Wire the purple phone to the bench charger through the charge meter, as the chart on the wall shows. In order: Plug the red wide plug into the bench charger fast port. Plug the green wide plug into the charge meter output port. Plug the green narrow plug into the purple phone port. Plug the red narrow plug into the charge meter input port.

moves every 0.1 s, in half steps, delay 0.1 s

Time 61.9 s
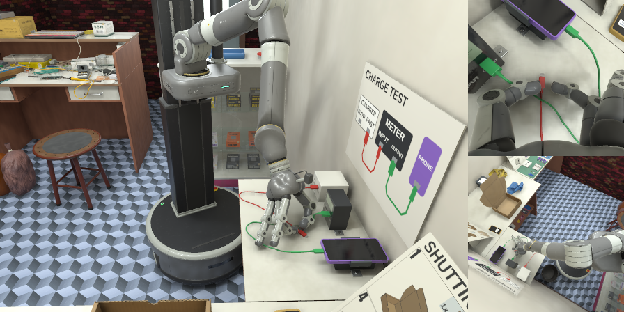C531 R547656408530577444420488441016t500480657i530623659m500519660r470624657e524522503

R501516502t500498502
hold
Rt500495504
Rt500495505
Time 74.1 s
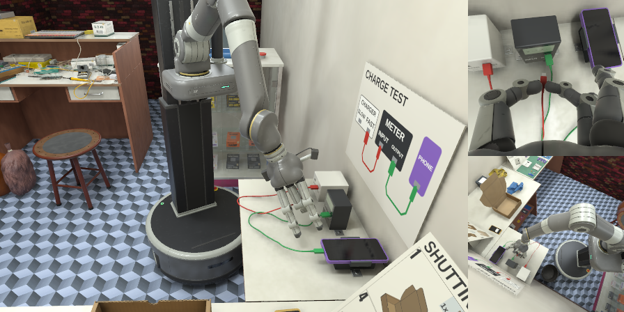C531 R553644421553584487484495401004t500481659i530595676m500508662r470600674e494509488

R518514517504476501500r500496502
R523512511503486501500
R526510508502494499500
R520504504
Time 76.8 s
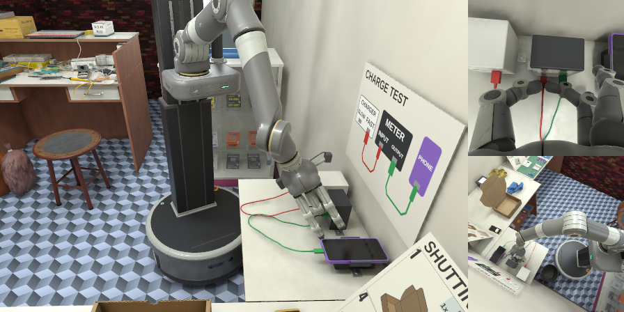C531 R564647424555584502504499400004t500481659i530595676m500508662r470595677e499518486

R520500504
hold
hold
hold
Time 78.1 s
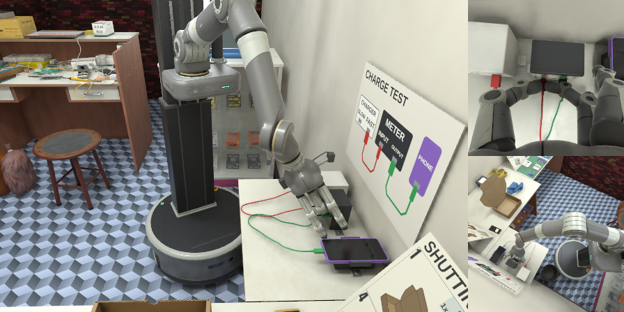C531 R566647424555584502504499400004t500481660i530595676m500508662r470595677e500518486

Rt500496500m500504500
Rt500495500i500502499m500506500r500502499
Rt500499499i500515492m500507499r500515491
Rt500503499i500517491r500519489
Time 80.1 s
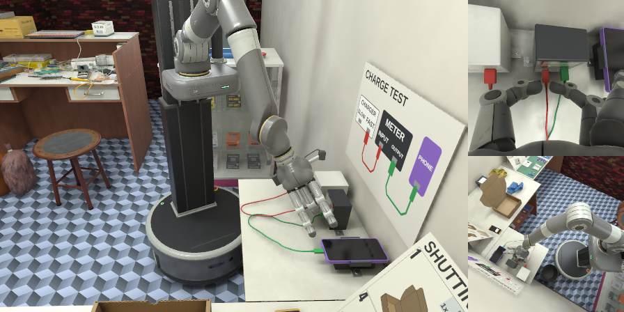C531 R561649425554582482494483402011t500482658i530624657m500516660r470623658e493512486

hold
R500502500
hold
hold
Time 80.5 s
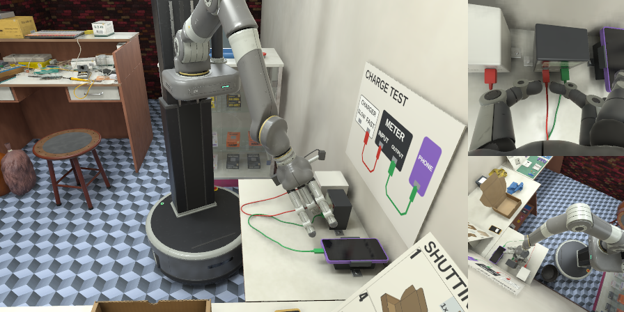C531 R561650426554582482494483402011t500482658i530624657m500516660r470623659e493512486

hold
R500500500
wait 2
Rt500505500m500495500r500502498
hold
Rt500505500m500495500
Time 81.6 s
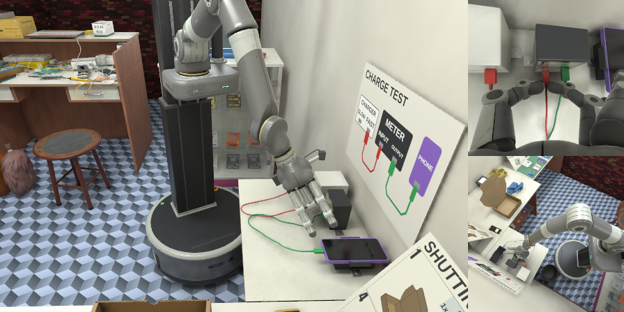C531 R562650426554582482494483402005t500484658i530622659m500513660r470621660e493512486

Ri500492506r500492506
R503498501i500492506r500495504
R509496501i500492505r500498501
R513496500i500492505m500476484
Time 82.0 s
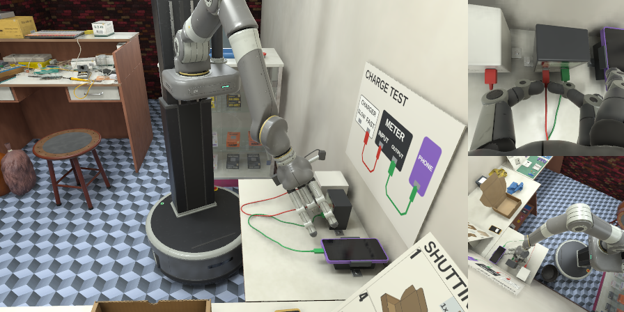C531 R561649426554583482494483402005t500484658i530613666m500513660r470609670e493512486

R517496501i500492505r500499500
R523496501t500516490i500492505r500495503
R525498500i500492505r500493504
R526498502i500491504r500493504
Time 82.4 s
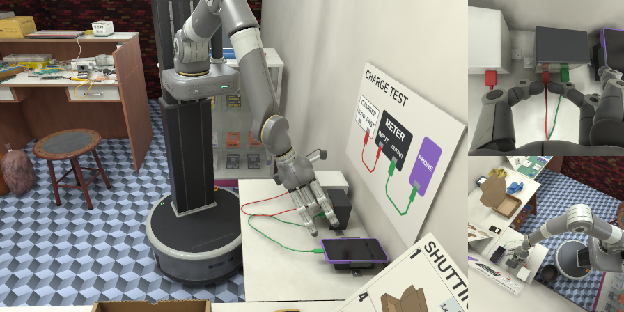C531 R562649426553583482494483402005t500485658i530603672m500513660r470606671e494512487

R523500501
Rt500515490i500496502r500496502
hold
hold
Rr500498501
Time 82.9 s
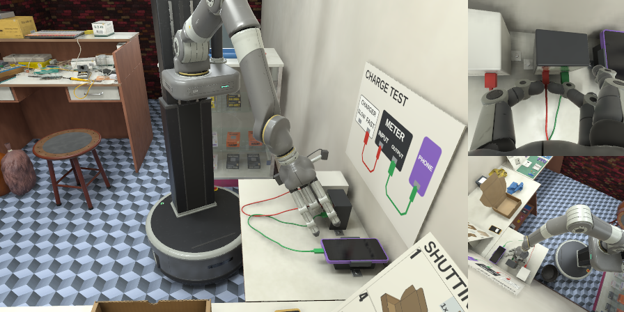C531 R563649426553583482494483402005t500485658i530595676m500513660r470599675e495512487

R520498502
R515498501
R511500501
R504500501500500500500
R501500502
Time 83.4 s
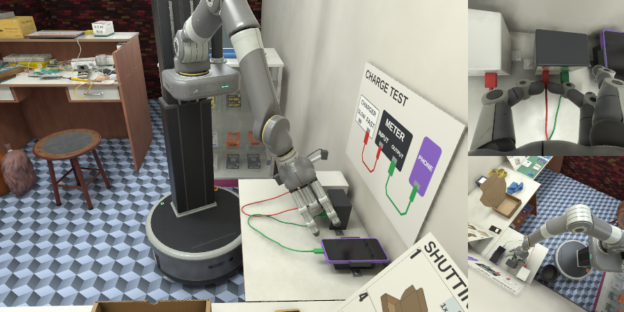C531 R563649426554582482494483402004t500485658i530595676m500513660r470598675e495512487

R498502501
hold
hold
R498502501
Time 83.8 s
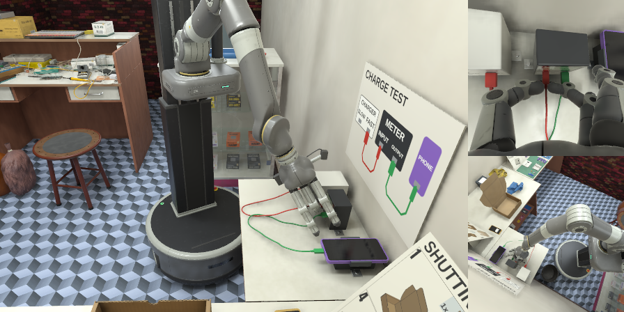C531 R563649426554582483494483402005t500485658i530595676m500513660r470598675e494512487

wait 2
Rt500508495m500487493
R498500501t500500499m500499500
Rt500498500m500501500
hold
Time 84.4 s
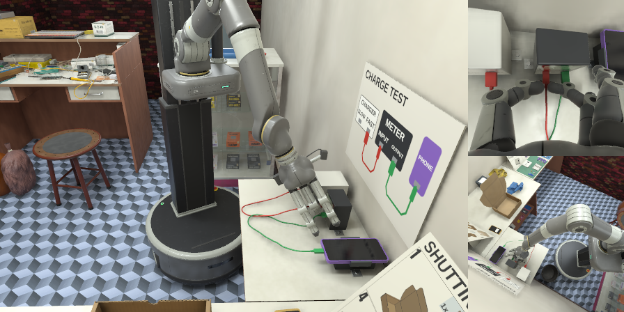C531 R563649426554583482494483402005t500485658i530595676m500513661r470598675e494512487

hold
Rm500501500
R500500500
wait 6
R487482498t500492500i500510495m500508500r500509495
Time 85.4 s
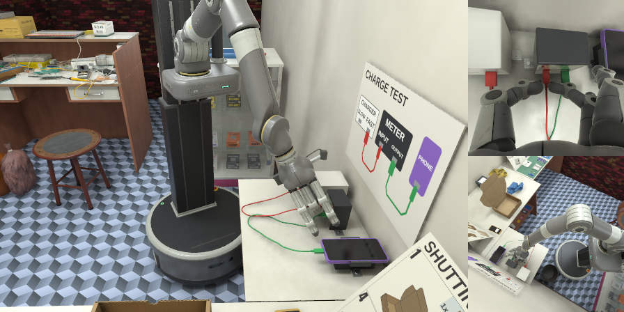C531 R562649426554583482494483402008t500483658i530595676m500514660r470598675e494512487

R474462498t500484500i500517491m500517499r500516490
R459452497t500479504i500520488m500524507r500520487
R451452493t500480512i500516489m500520514r500516489
R441450488t500482515i500512491r500512491
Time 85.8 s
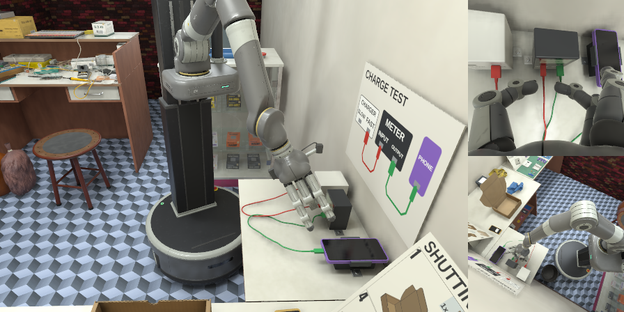C531 R557643425554582482494483402035t500470659i530610668m500529662r470612667e491506489

R432446485i500509493m500508509
R432446485t500494506r500503497
R436452485i500502498m500503502r500502498
R452464488
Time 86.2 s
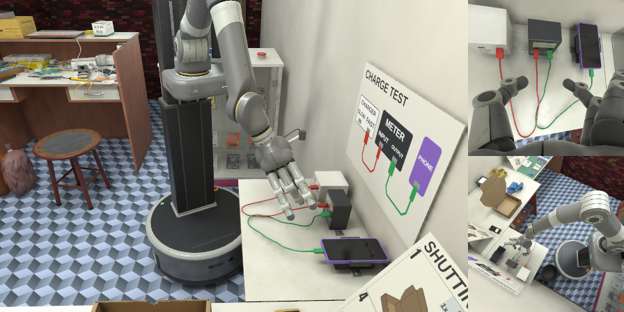C531 R543631422554582482494482402069t500453674i530623658m500545676r470623658e484498494

R466474492i500502498r500504496
R482488497i500504497
R496496499
Ri500502498
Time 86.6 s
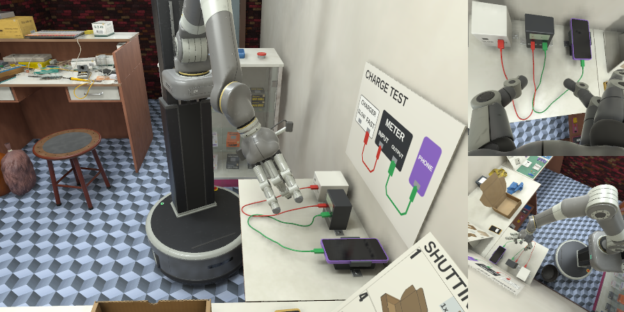C531 R535625421554582482494483402070t500452675i530623659m500545676r470622659e480494496

hold
hold
hold
hold
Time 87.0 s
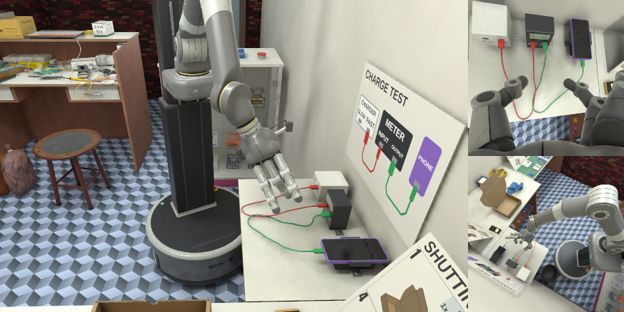C531 R535625421554583482494483402069t500453674i530625657m500545676r470622659e480494496

hold
hold
hold
hold
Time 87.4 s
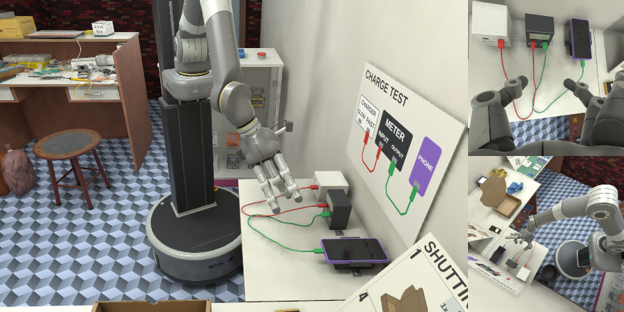C531 R535625421554583482494483402069t500453674i530625657m500545676r470622659e480494496

done
